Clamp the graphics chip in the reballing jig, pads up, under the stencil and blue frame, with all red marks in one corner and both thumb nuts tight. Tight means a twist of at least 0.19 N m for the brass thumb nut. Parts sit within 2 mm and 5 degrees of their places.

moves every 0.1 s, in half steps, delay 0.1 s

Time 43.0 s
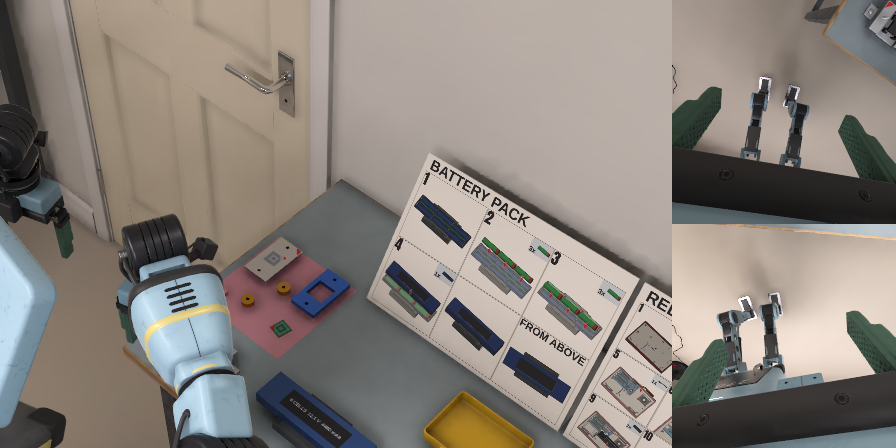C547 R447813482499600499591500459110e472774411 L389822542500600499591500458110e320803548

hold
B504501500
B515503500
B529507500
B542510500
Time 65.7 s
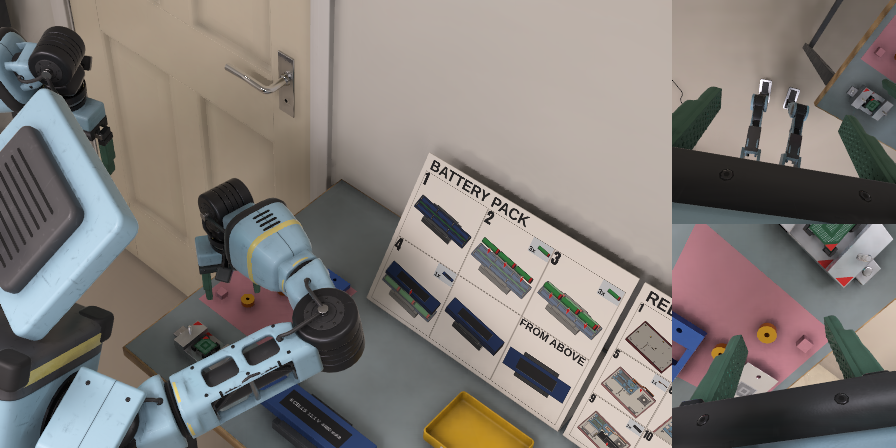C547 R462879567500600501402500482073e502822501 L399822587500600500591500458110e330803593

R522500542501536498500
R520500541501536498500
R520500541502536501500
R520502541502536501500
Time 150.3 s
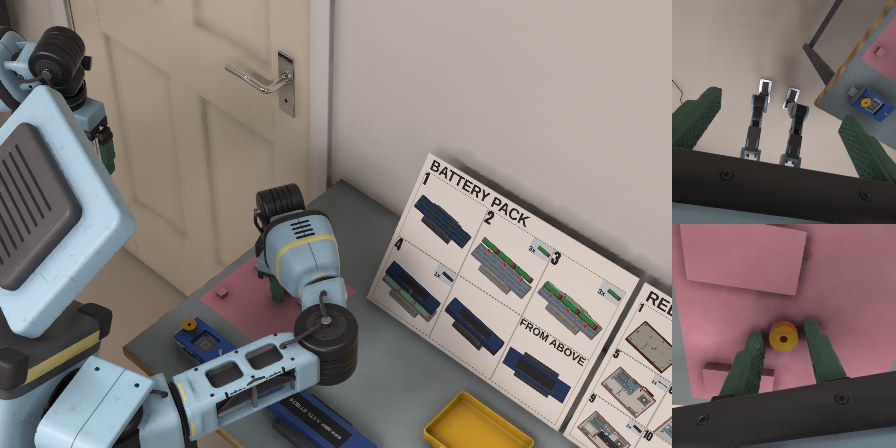C547 R481895580499600500466500406038e501836505 L399822587500600499591500458110e329802593

R501500498500500500495
R503500499
R503500499500500500495
hold
R500500500500500500495
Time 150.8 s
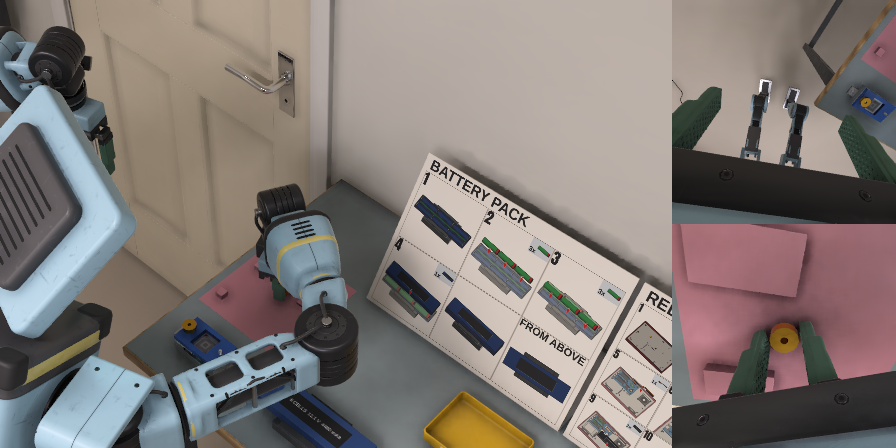C547 R482895580499600500466500406030e502836505 L399822587500600499591500458110e329802593

hold
R500500500500500500495
hold
R500500500500500500495
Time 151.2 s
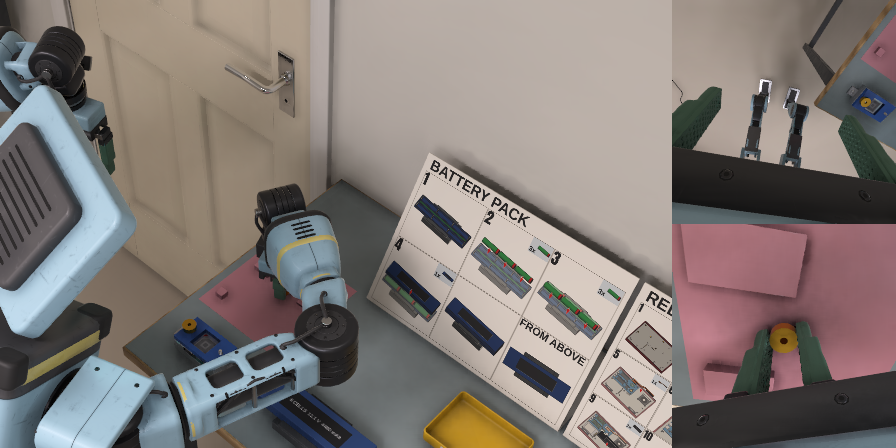C547 R482895580499600500466500406024e502836505 L399822587500600499591500458110e329802593

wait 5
R500486500500492500500
R500472500500482500500
R498466499500472500500
R498470496500466500500
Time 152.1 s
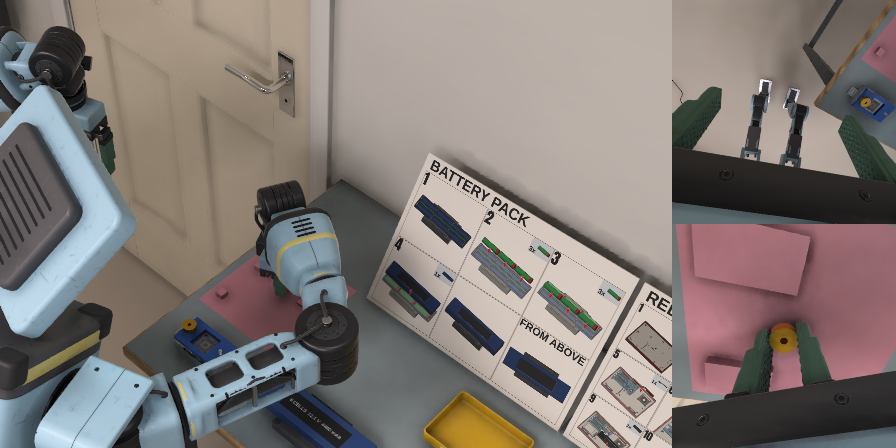C547 R482892580499600500472500404023e502835505 L399822587500600499591500458110e329802593

R496470491500462500500
R492472486500462500500
R488474481500462500500
R485476478500464500500
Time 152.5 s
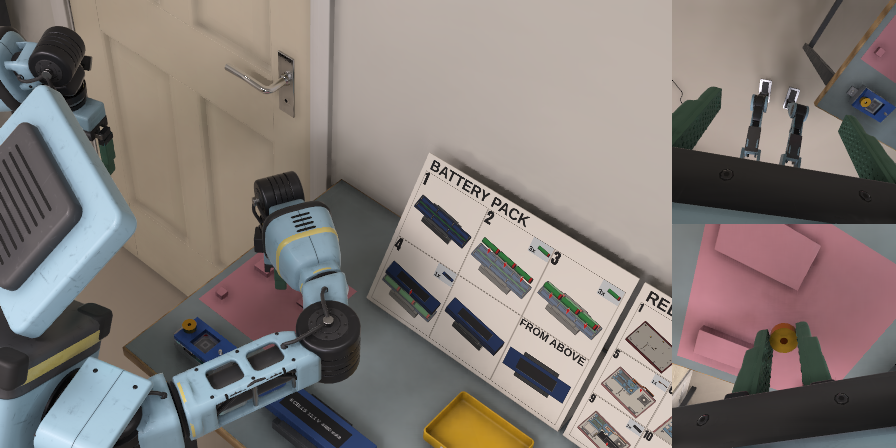C547 R480885578499600500499500400023e502833503 L399822587500600499591500458110e329802593

R484478475500464500500
R484480472499462502500
R484484472499462502500
R484488472500464500500e508490482
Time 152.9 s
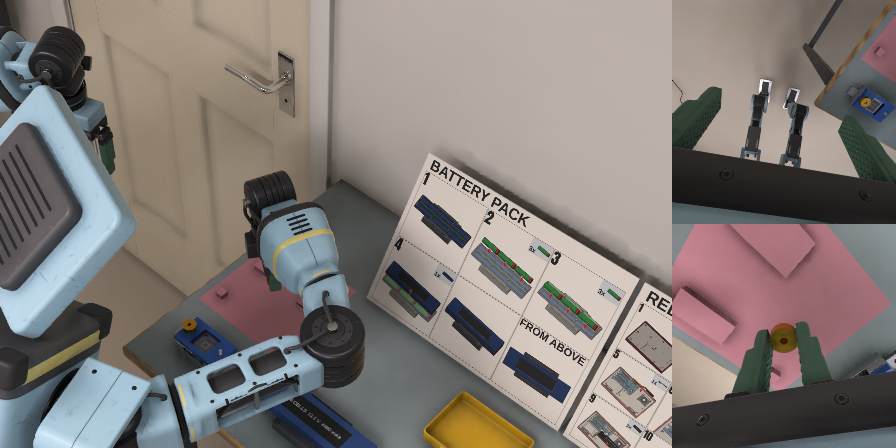C547 R477880572499600500527501404023e504831499 L399822587500600499591500458110e329802593

R481490468500462500500
R482492467498462499500
R481494468500464500500
R479500468499464502500
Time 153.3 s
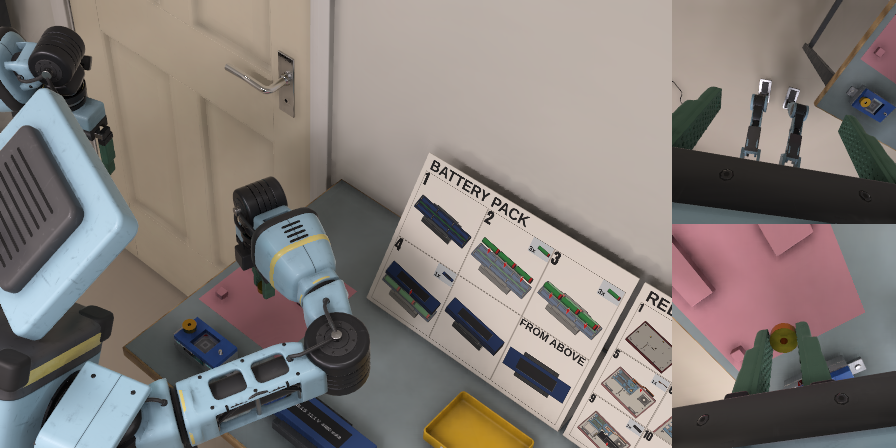C547 R473878565499600500554500416023e506830495 L399822587500600500591500458110e329802593

R479500468499462502500
R480500466500462500500
R481500464500464500500
R480500466498462499500e505496482
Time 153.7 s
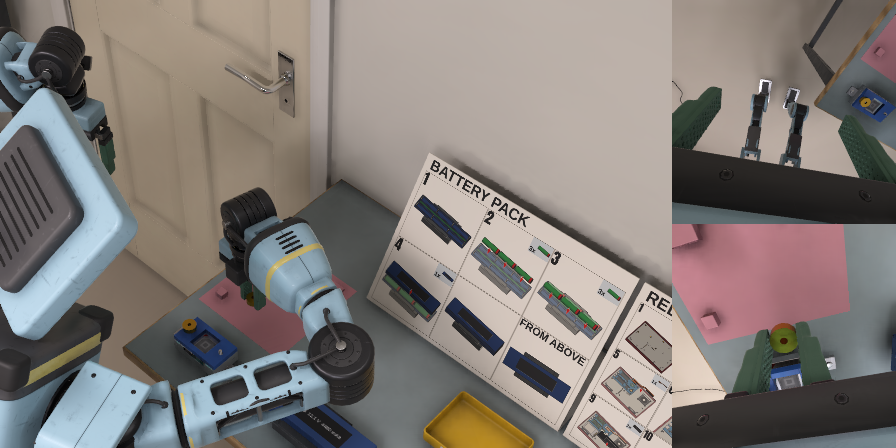C547 R468878558499600500575501434023e507831491 L399822587500600499591500458110e329803593

R480500466498462499500
R479502468500464500500
R481502469499464502500
R482500471499462502500
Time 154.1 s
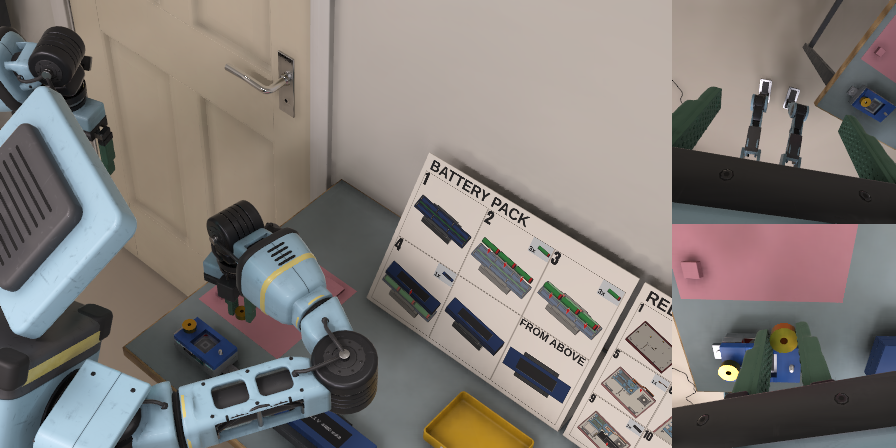C547 R464878550500600499591500458023e508831487 L399822587500600499591500458110e329802593

R482500471500462500500
R484502472500462500500
R485502473500464500500
R484504475500464500500e501496489
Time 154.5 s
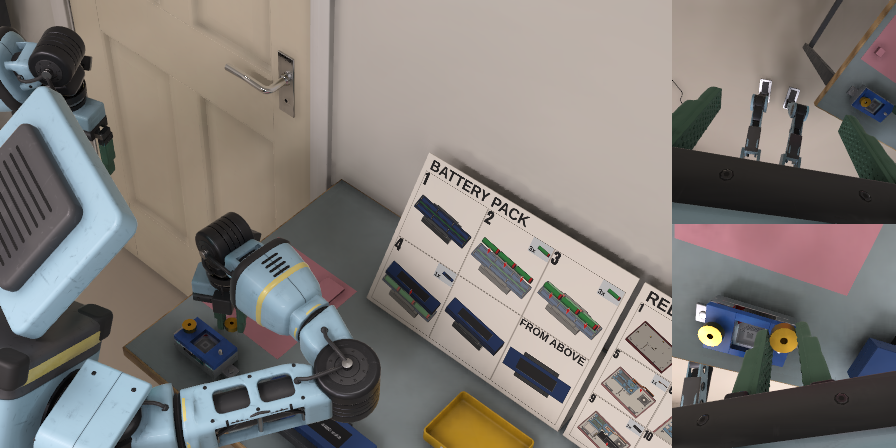C547 R460878544500600499599500485023e509831484 L399822587500600499591500458110e329802593

R485508478500462500500
R487510479500462500500
R489512482498464499500
R492510486500464500500
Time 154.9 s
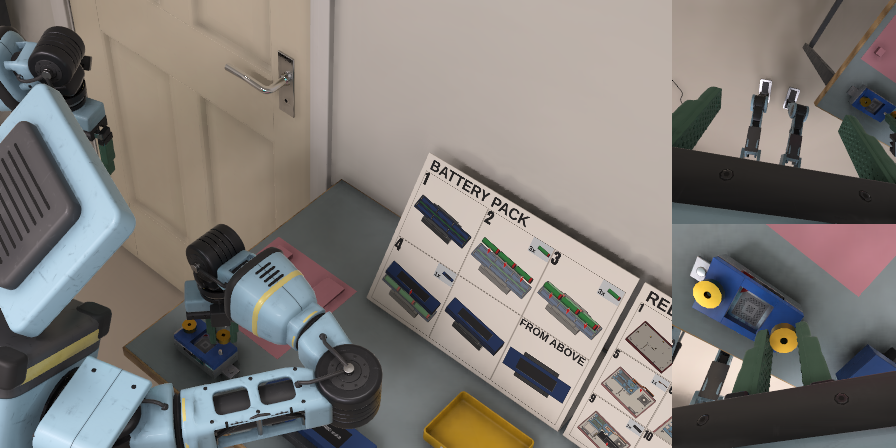C547 R457880538500600499599500514023e509832482 L399822587500600499591500458110e329801593

R495510493499462502500
R499508497500464500500
R500508500500470500500
R500506500500478500500
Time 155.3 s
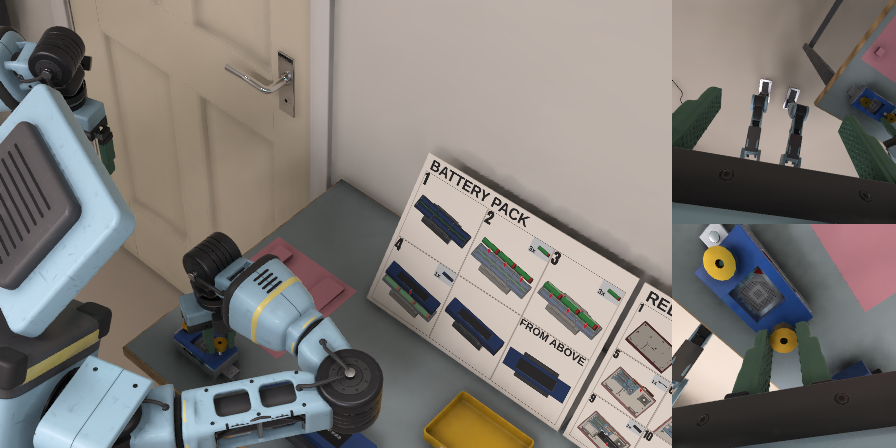C547 R457882536500600499591500540023e510833481 L399822587500600499591500458110e329801593

R500502500500488500500
R500500500
hold
hold
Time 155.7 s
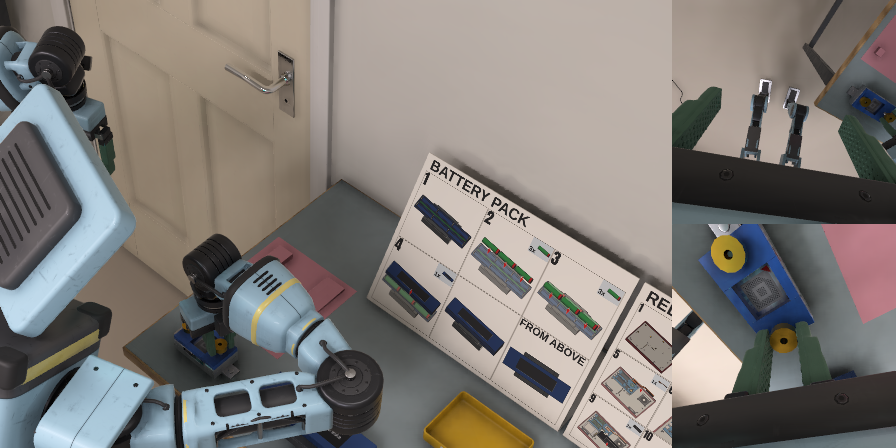C547 R457883536500600499587500550023e510834481 L399822587500600499591500458110e329801593

R500502500
hold
R500502500
R500502500
hold
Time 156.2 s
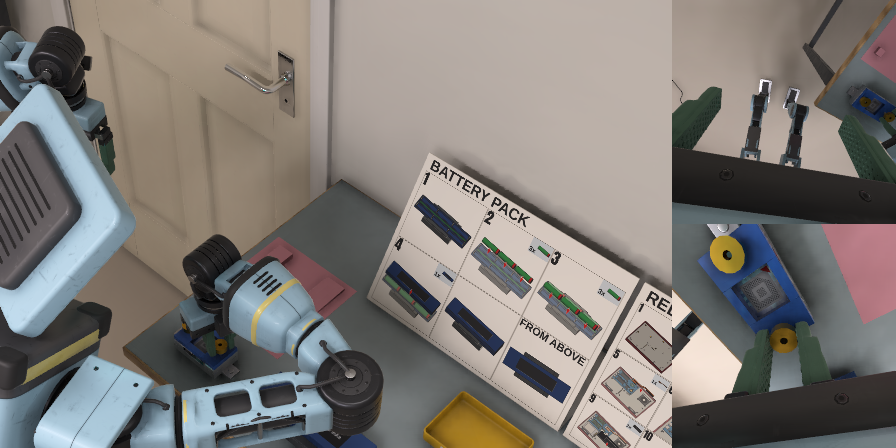C547 R457883536500600499587500550023e510834481 L399822587500600499591500458110e329801593

hold
hold
R498502499
hold
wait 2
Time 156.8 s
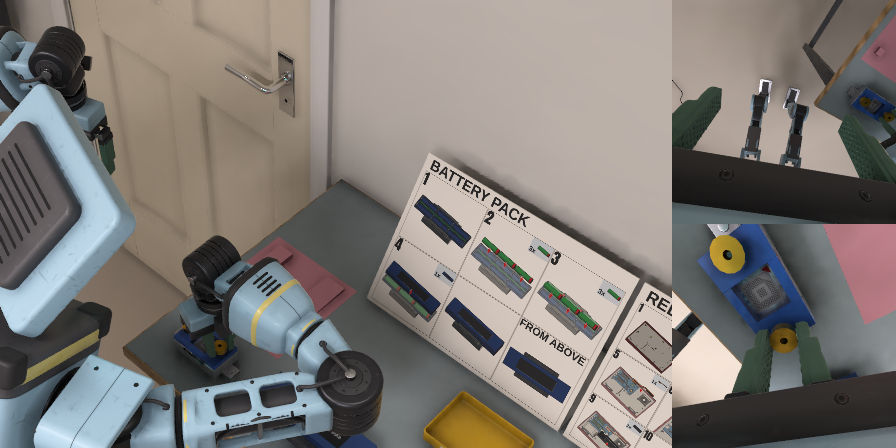C547 R456884536500600499587500550023e510834481 L399822587500600499591500458110e329801593

R500500500
R500502500
R500504500
hold
R500504500
hold
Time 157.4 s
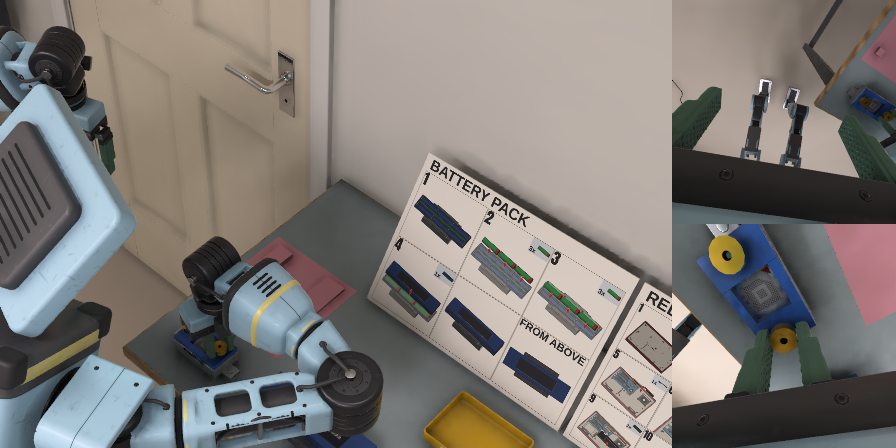C547 R456884536500600499587500550023e510834481 L399822587500600499591500458110e329801593

hold
R500500500500500500505
hold
hold
hold
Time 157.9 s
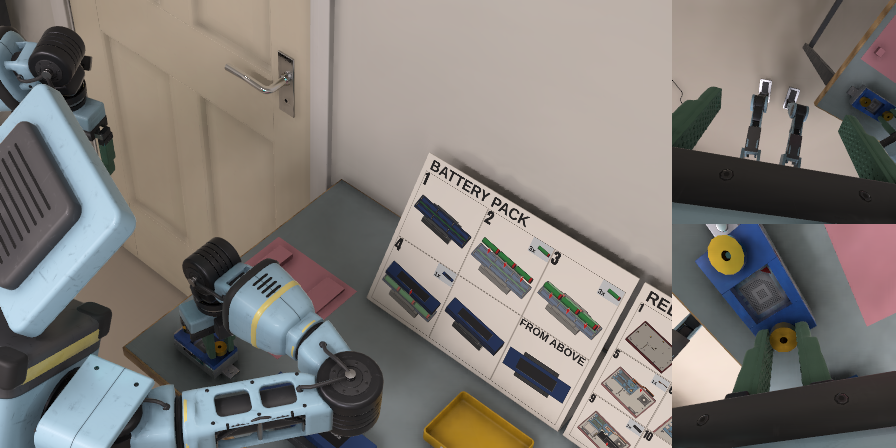C547 R456885536500600499587500550023e510835481 L399822587500600499591500458110e329801593

hold
R498500499500544500500e501492498
R501500498500588500500
R501500498500604500500
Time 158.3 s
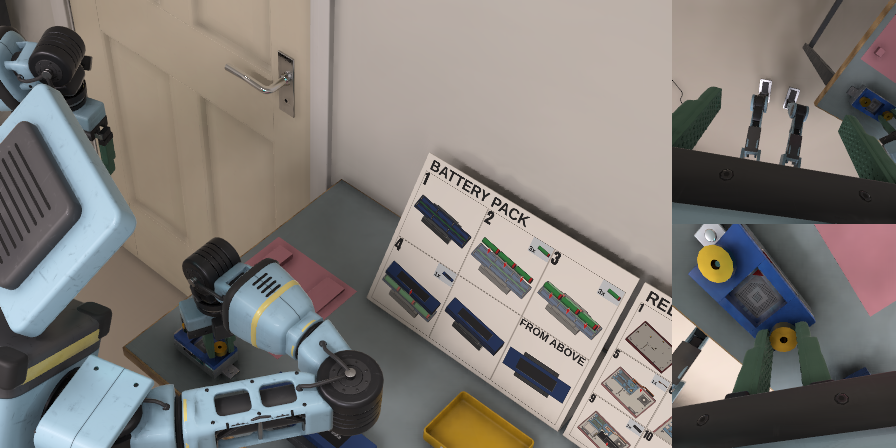C547 R456885536500600499596500529023e510834481 L399822587500600499591500458110e329801593

R501500498500606500500e500496500
R500500500500606500500
R500500500500606500500
R501500498500606500500
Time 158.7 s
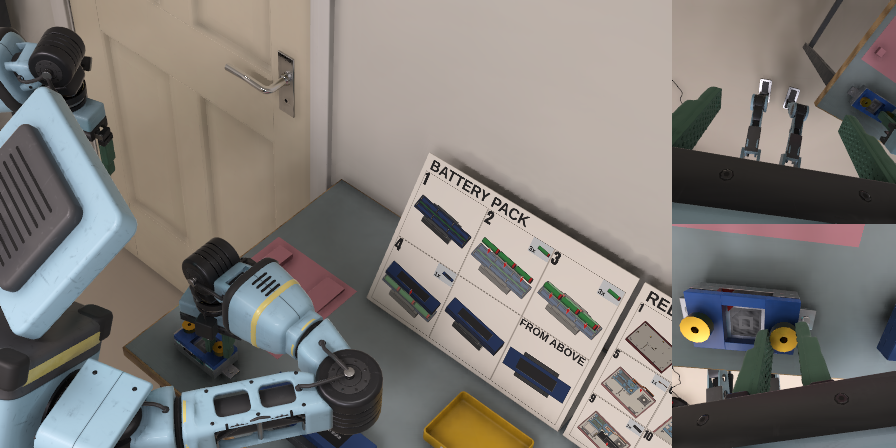C547 R456885537499600499588500452023e510834481 L399822587500600499591500458110e329803593

R501500498500606500500e499494497
R503500499500606500500
R503500499500606500500
R504500498500606500500e501498498
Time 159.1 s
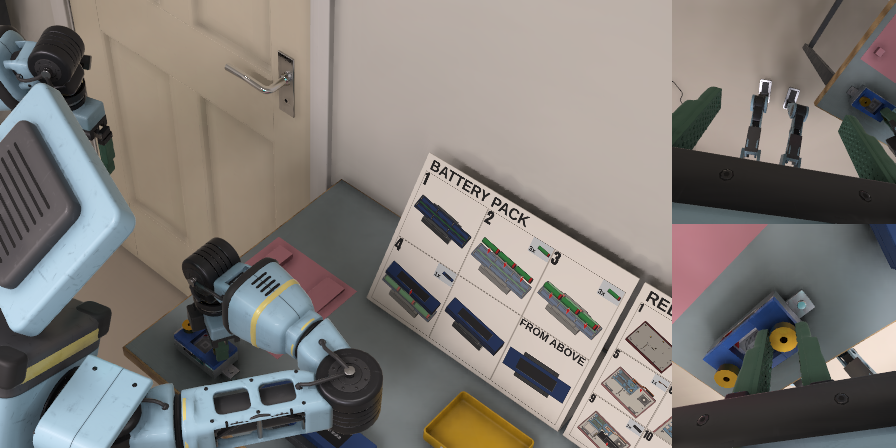C547 R456885538499600500527501404023e510833481 L399822587500600500591500458110e329801593

R502500497500606500500
R502500497498606499500
R502500497498606499500e500494500
R502500497498606499500
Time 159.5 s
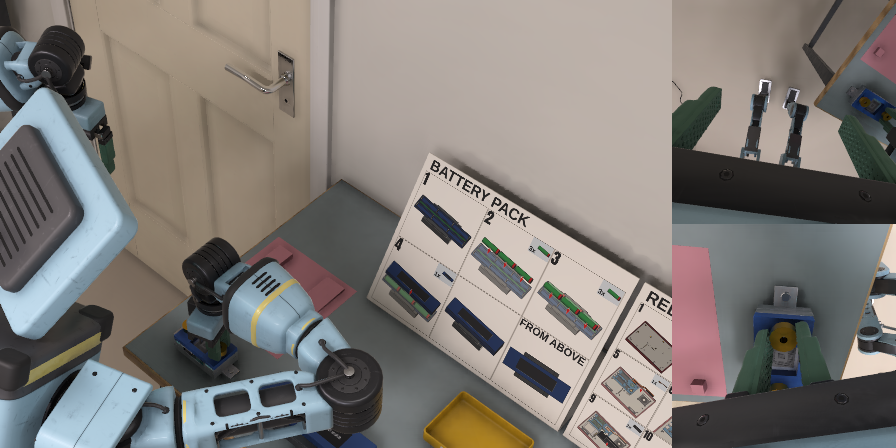C547 R456885538499600501450501413023e510833481 L399822587500600499591500458110e329802593

R502500497498606499500
R502500497498606499500
R500500496500606500500e499494497
R500500496500606500500
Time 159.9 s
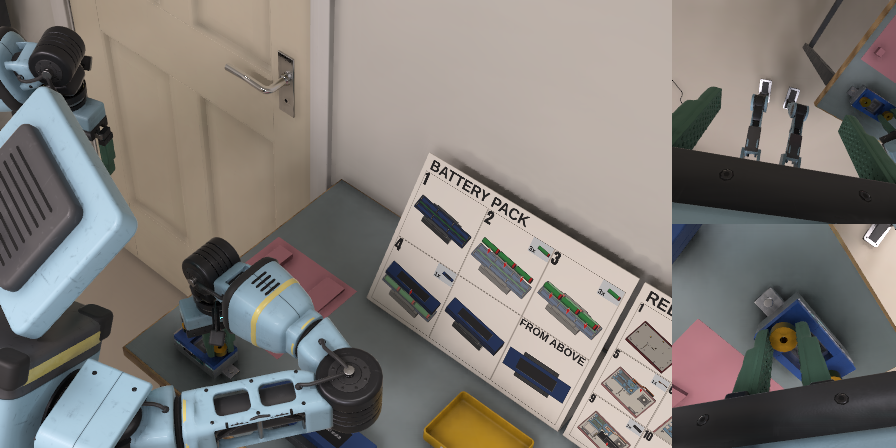C547 R457885538500600502403501475023e510833481 L399822587500600499591500458110e329802593

R500500496497606501500
R500500496497606501500e499498502
R500500496499606502500
R500500496499606502500
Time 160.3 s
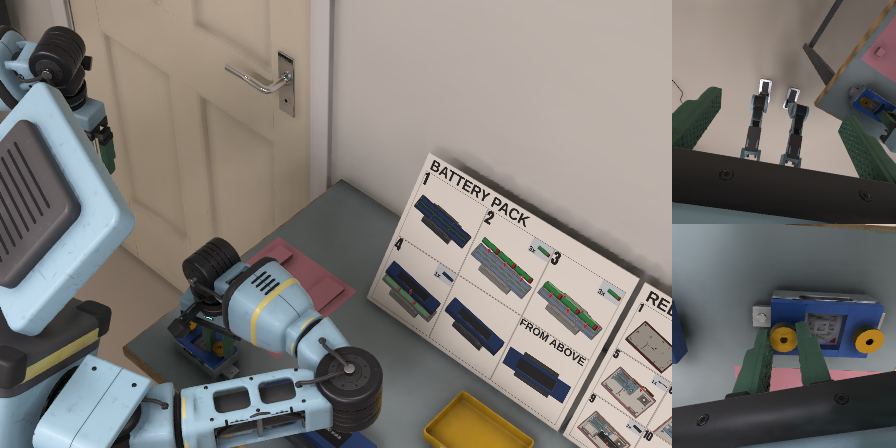C547 R457885538501600501414500552023e510832481 L399822587500600499591500458110e329801593

R500500496497606501500e501496503
R499500497498606499500
R499500497498606499500
R499500497500606500500e500494500
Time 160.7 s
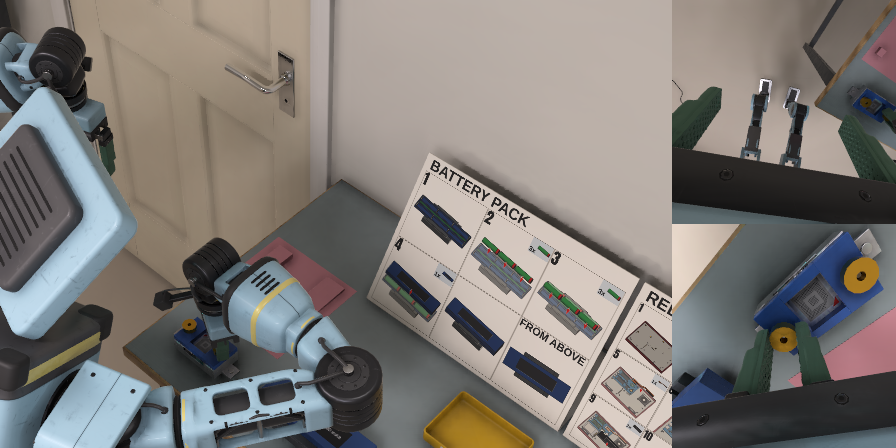C547 R457885537501600500477500597023e510831481 L399822587500600499591500458110e329803593

R499500497500600500500
R499500497499562502500
R499500497499522502500
hold
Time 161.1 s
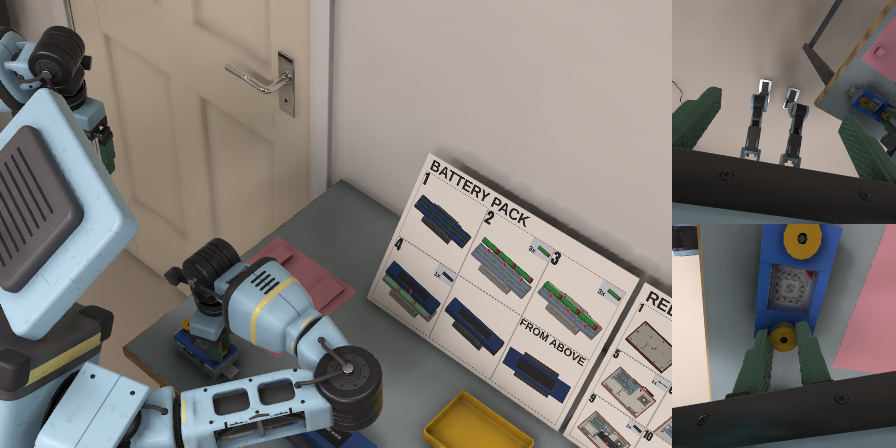C547 R457885537501600500534500594023e510831481 L399822587500600499591500458110e330803593

hold
R498500499500500500514
R498500499500500500513
hold
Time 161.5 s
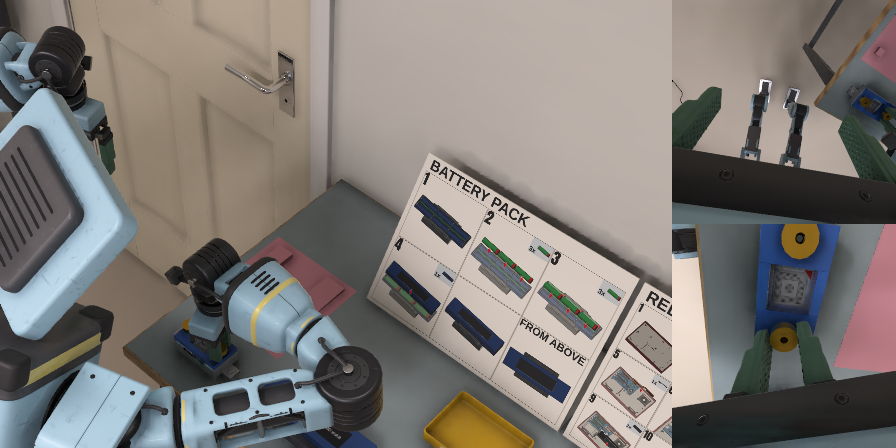C547 R457885536501600500535500594032e510831481 L399822587500600499591500458110e330803593

hold
R500500500500496500500
R500500500500484500500
R501500498500466500500
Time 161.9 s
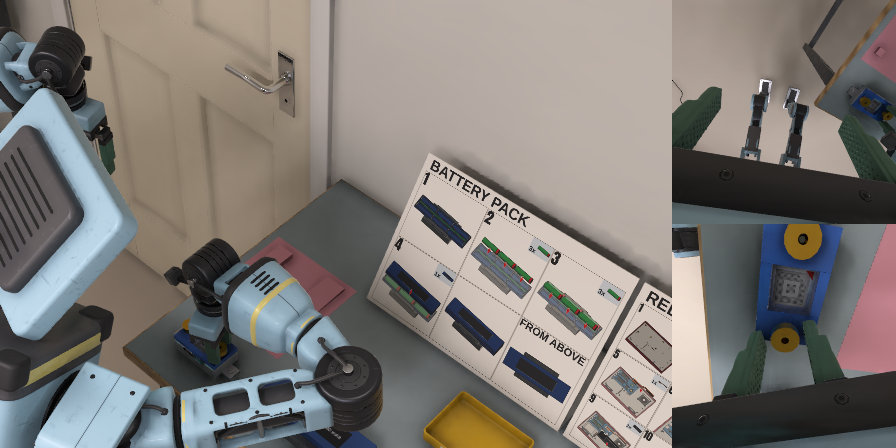C547 R457885536501600500532500595036e510831481 L399822587500600499591500458110e330803593

R502500501500436500500
R500500500498410499500
R500500500498400499500e499500502
R500500500500396500500 Le500500500
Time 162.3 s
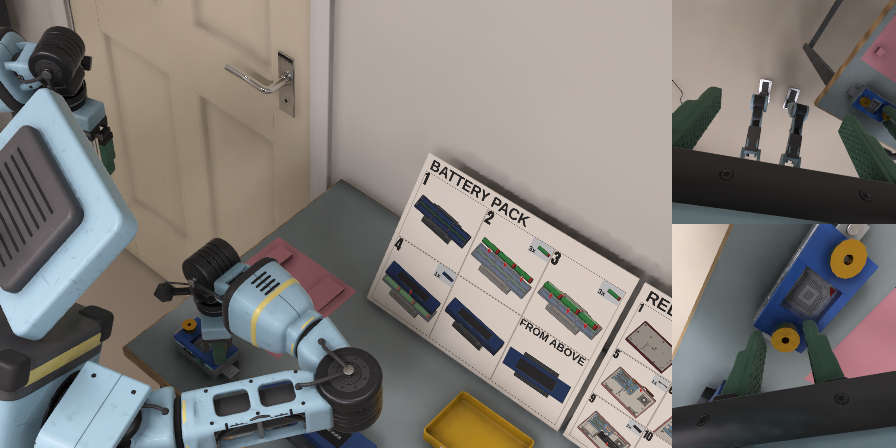C547 R457885537501600500480501598036e510832481 L399822587500600499591500458110e330803593

R500502500500396500500e501498498
R501502498500398500500
R501494503502398501500
R498502499500396500500
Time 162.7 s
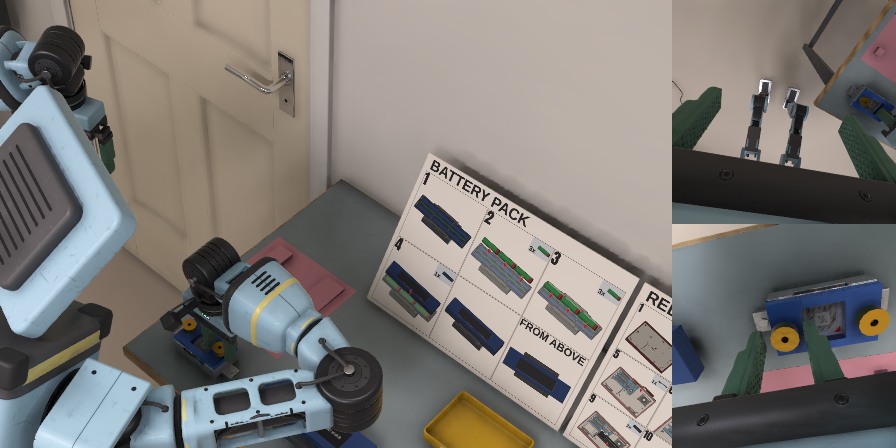C547 R458885537501600501417500556036e510832481 L399822587500600500591500458110e329802593

R500500500500396500500e500500500
R500500500500396500500
R500500500500398500500
R498500499500398500500
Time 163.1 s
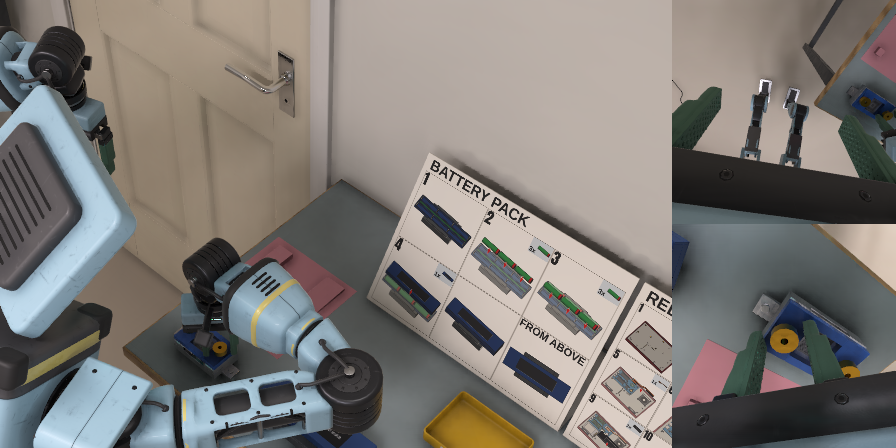C547 R457885538500600501402500481036e510833481 L399822587500600499591500458110e329802593

R500500500500396500500e500498500
R500500500500396500500
R500500500500398500500
R500502500500398500500
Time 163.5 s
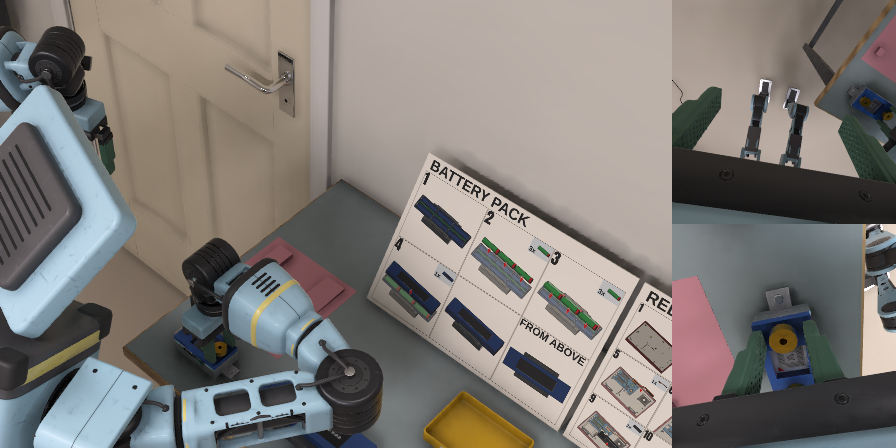C547 R456885538499600501443500418036e510833481 L399822587500600499591500458110e329802593

R500500500500396500500e500500500
R500500500500396500500
R500500500500396500500
R500500500500396500500
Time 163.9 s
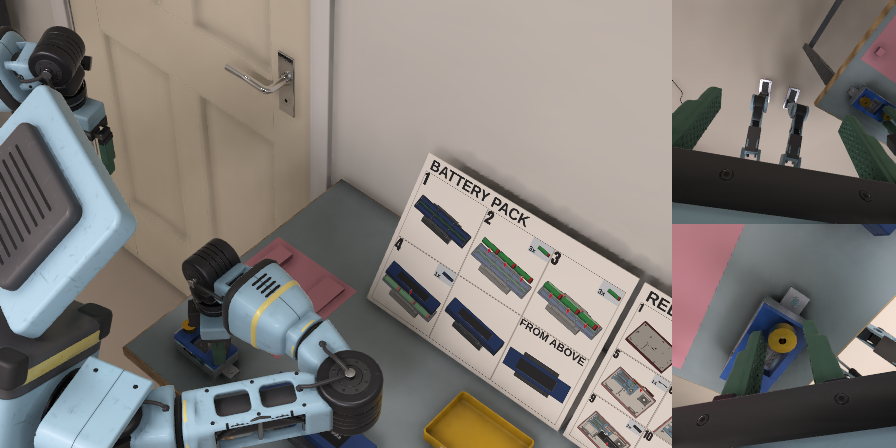C547 R456885538499600500517501401036e510834481 L399822587500600499591500458110e329802593

R500500500500398500500e502498501
R500500500500398500500
R500498500500396500500
R500496500500396500500e499498502
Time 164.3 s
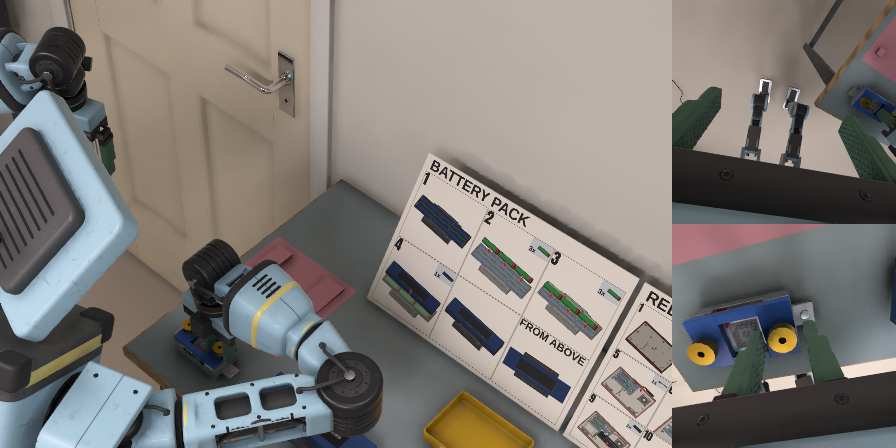C547 R456885537499600500581501442036e510835481 L399822587500600499591500458110e330803593

R500502500498398499500
R500502500500396500500
R502500501500396500500e499500497
R501500498500404500500
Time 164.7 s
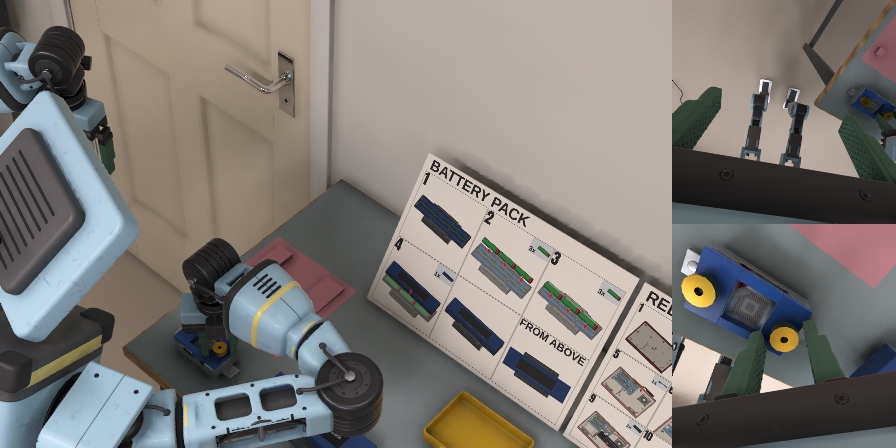C547 R456885536500600499599501516036e510835482 L399822587500600499591500458110e330803593

R500500500500440500500
hold
hold
R500500500500500500500
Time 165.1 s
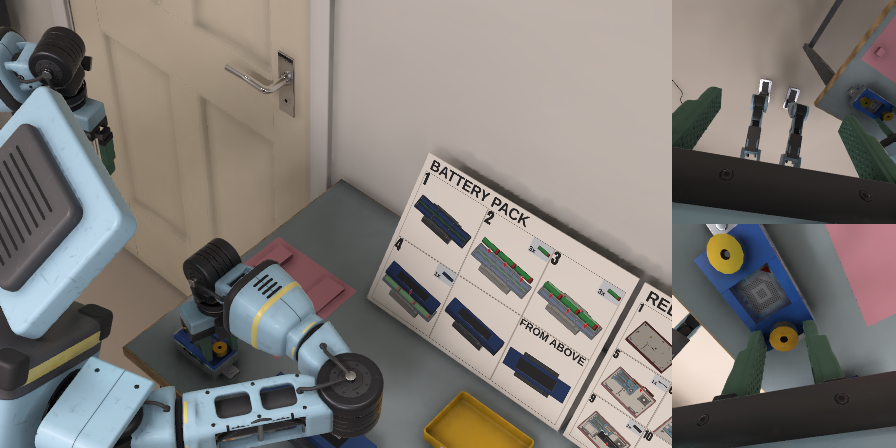C547 R456885536500600499587501550036e510835481 L399822587500600499591500458110e329802593

hold
hold
R500500500500500500495
hold
R500500500500500500495
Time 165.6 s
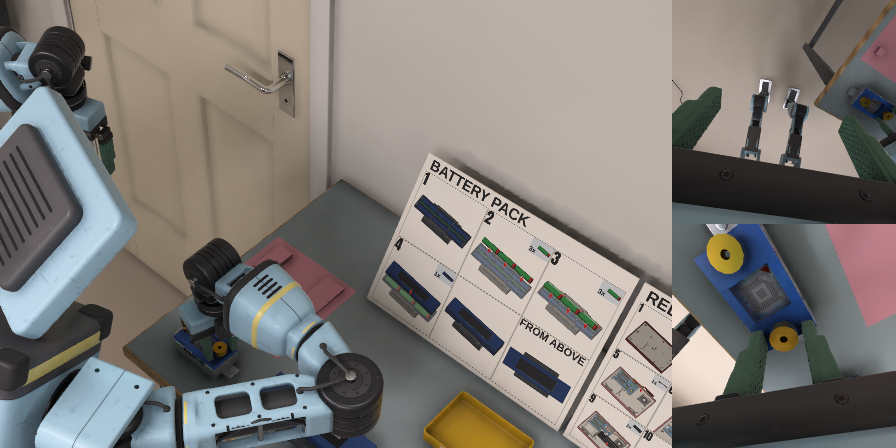C547 R456885536500600499586501550031e510835481 L399822587500600499591500458110e329802593

hold
R500500500500500500495
hold
R500500500500500500495
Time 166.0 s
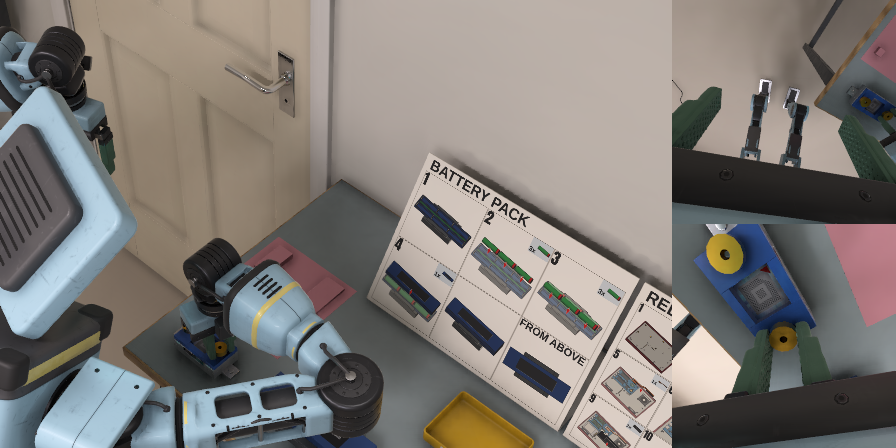C547 R457885536500600499586501550023e510835481 L399822587500600499591500458110e329802593

hold
R500500500500508500500
R500500500500544500500
R500500500500584500500
R500500500500602500500e500494500
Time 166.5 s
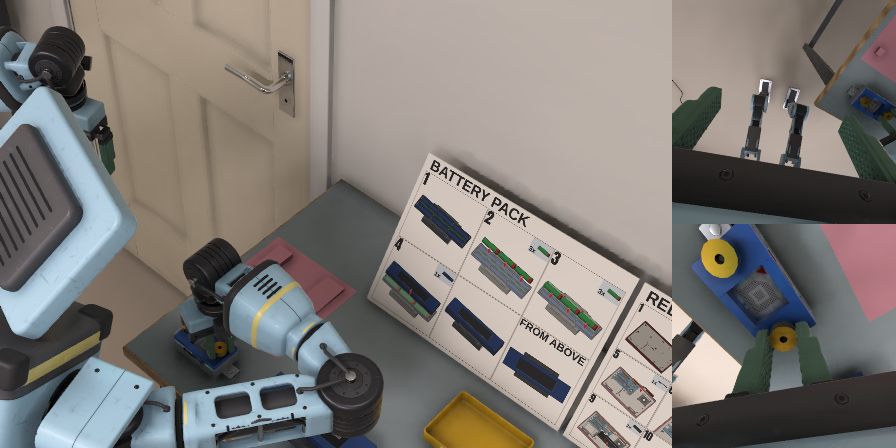C547 R456885536500600499593501538023e510835481 L399822587500600499591500458110e329802593

R500500500500606500505
R502500501500606500500
R503500499500606500500e500496500
R503500499500606500500 Le500500500
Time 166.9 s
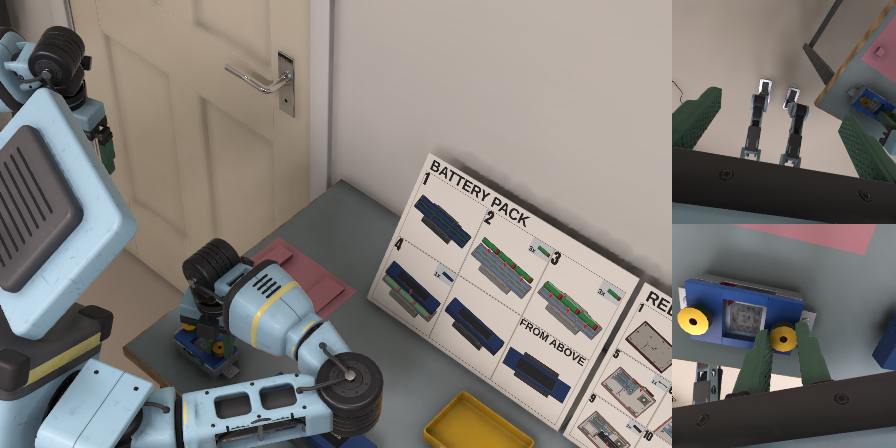C547 R456885537499600499592501461023e510835481 L399822587500600499591500458110e329802593

R503500499500606500500e499496497
R503500499498606499500
R503500499498606499500
R504500498500606500500e501496498
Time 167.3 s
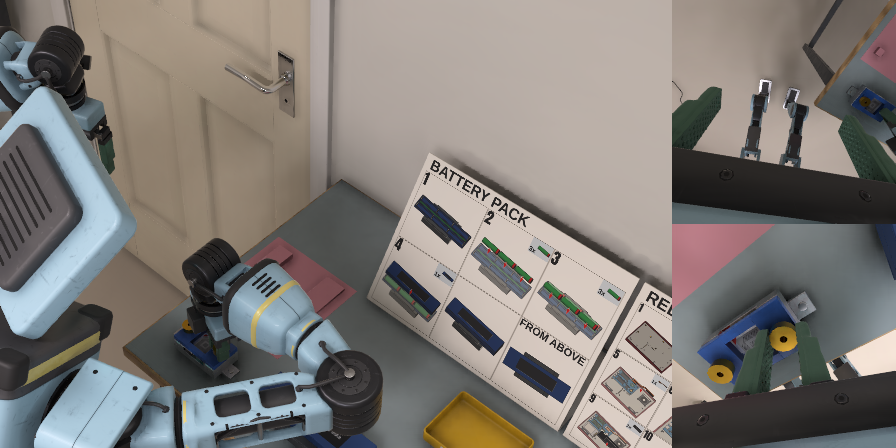C547 R455885538498600500537501407023e510834481 L399822587500600499591500458110e329802593

R504500498500608500500 Le501502498
R504500498498608499500
R504500498498606499500
R503500495498606499500
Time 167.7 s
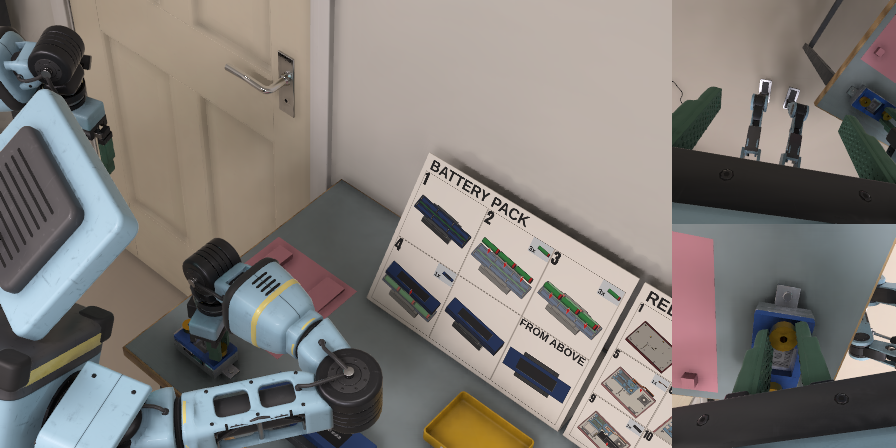C547 R456885538498600501459500409023e510833481 L399822587500600500591500458110e329802592

R503500495498606499500
R503500495498606499500
R503500495498606499500
R502500497497606501500e500494500
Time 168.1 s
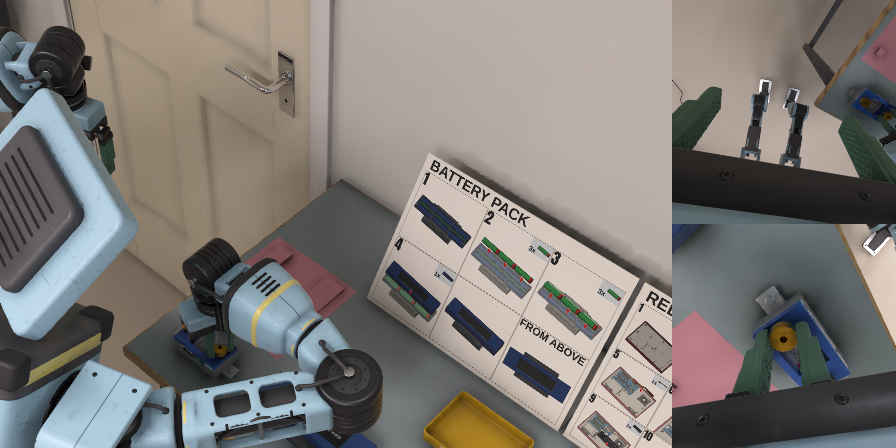C547 R457885539500600502406500466023e510833481 L399822587500600499591500458110e329803593

R502500497497606501500
R500500496498606499500
R500500496498606499500e500494500
R500500496497606501500
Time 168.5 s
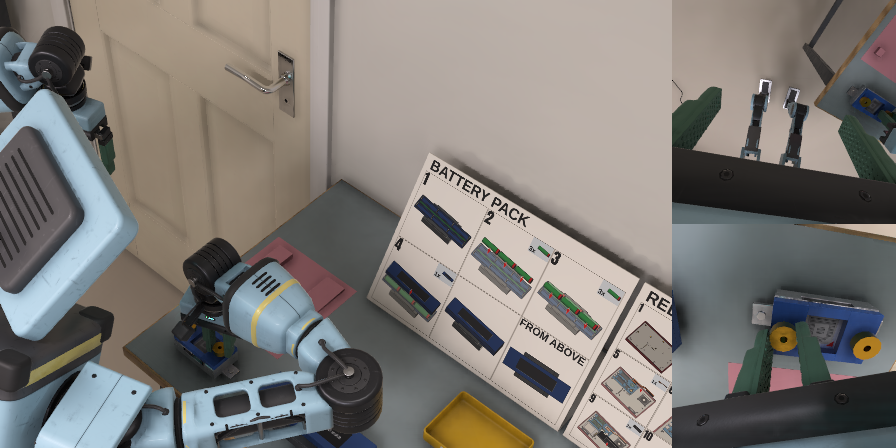C547 R458885538501600502410500543023e510833481 L399822587500600499591500458110e330803593

R499500495499606502500
R499500495500606500500
R498502496498606499500e500494500
R498502496497606501500 Le502502501
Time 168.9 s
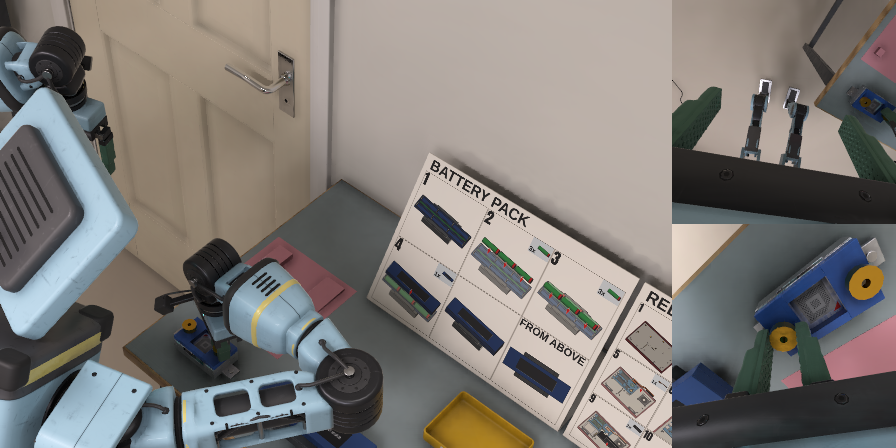C547 R458885537501600501468500595023e510833481 L399822587500600499591500458110e329802593

R499502497499598502500e500494500
R498502499499560502500
R498500499500522500500
hold
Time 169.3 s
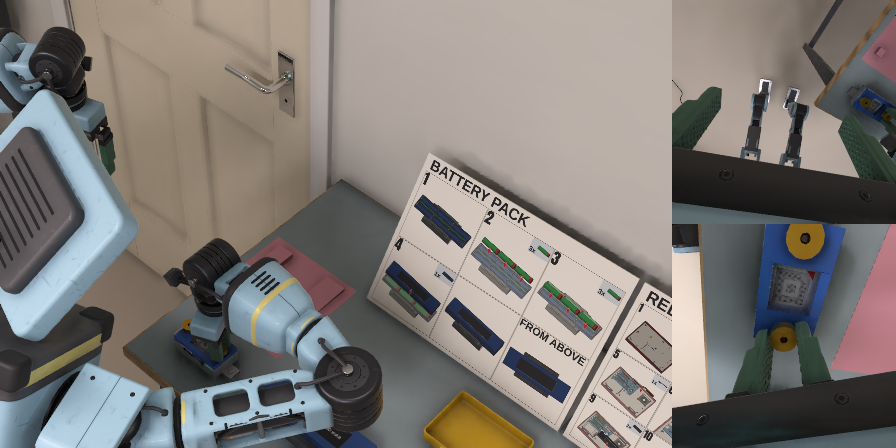C547 R457885537501600499533500595023e510831481 L399822587500600499591500458110e330803593

hold
R498500499500498500514
R498500499500498500513
hold
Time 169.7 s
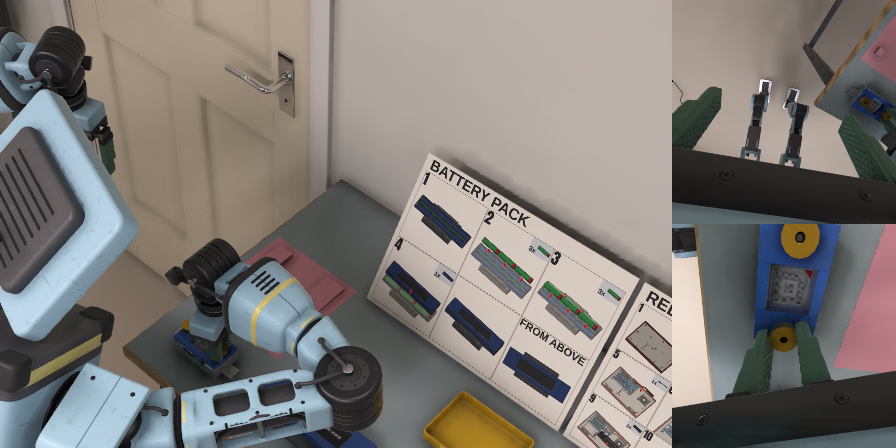C547 R457885536501600499534500594023e510831481 L399822587500600499591500458110e330803593

hold
R500500500500498500500
R500500500500484500500
R500500500500466500500
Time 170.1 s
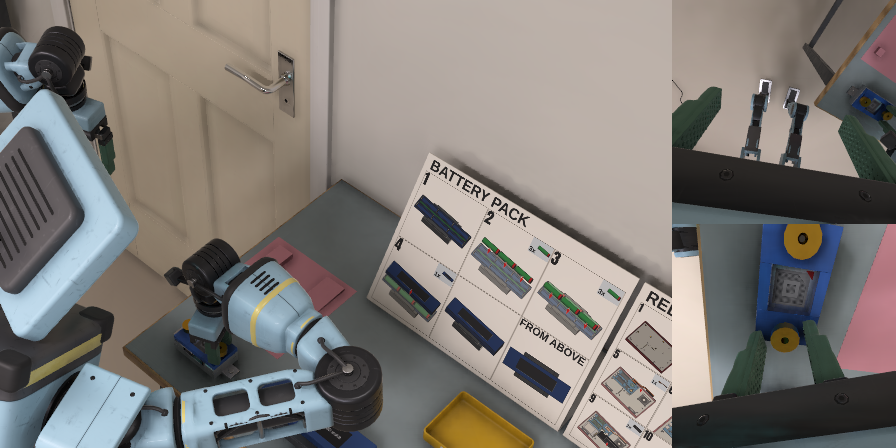C547 R457885536501600499534500594036e510831481 L399822587500600499591500458110e330803593

R500500500500436500500
R500500500500410500500
R500502500500400500500e500500500
R500502500500398500500
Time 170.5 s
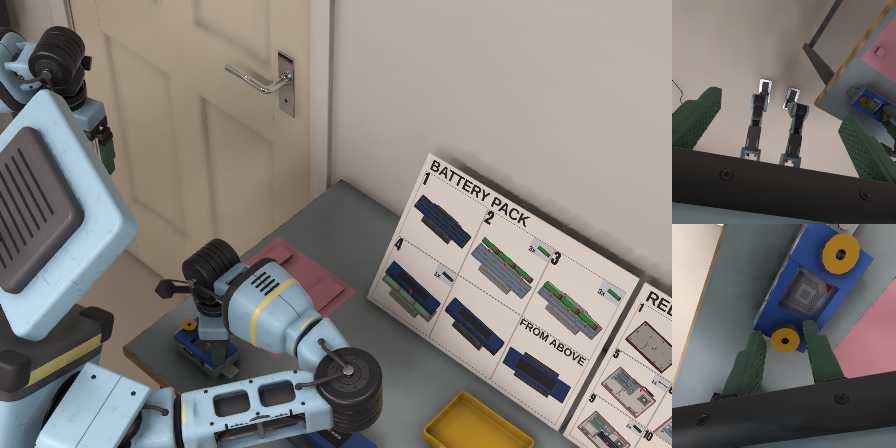C547 R457885537501600500489500599036e510832481 L399822587500600499591500458110e330803593

R500500500500398500500
R500500500500396500500e500500500
R500500500500396500500
R500498500500396500500
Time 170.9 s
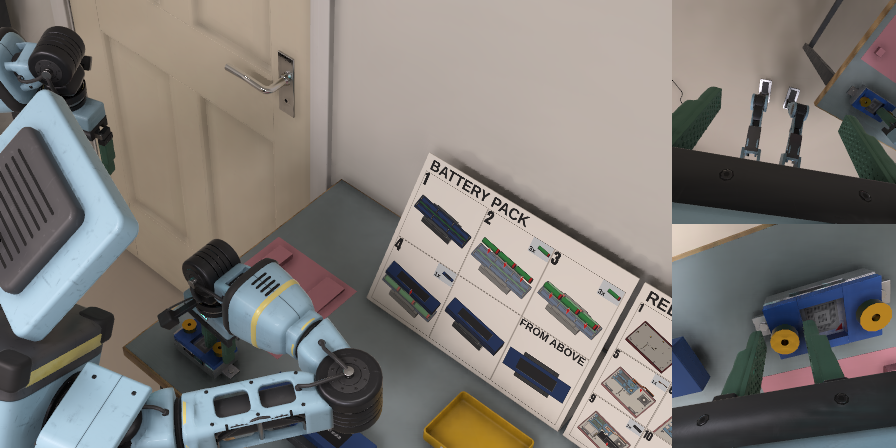C547 R457886537501600501423500563036e510833481 L399822587500600499591500458110e330803593

R500500500500398500500e500500500
R500500500500398500500
R500500500500396500500
R503500499500396500500
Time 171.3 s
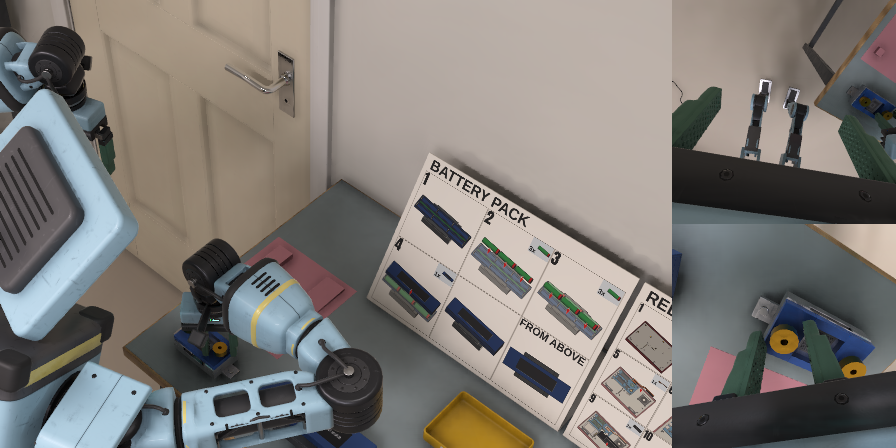C547 R457885538500600501400500491036e510833481 L399822587500600500591500458110e330803593

R503500499500398500500e501500498
R500500500500398500500 Le498496499
R498498499500396500500
R499498502500396500500
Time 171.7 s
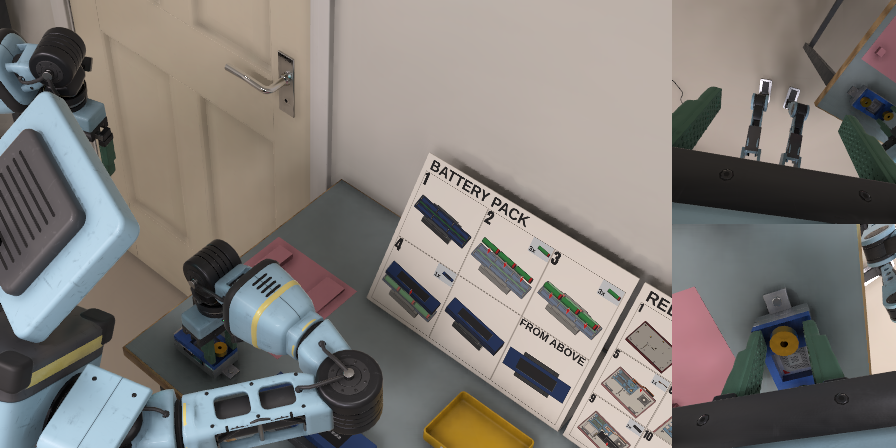C547 R457886538499600501435500424036e510833481 L399823587500600499591500458110e330803593

R500504500500398500500
R500500500500398500500
R500500500500396500500
R500500500500396500500
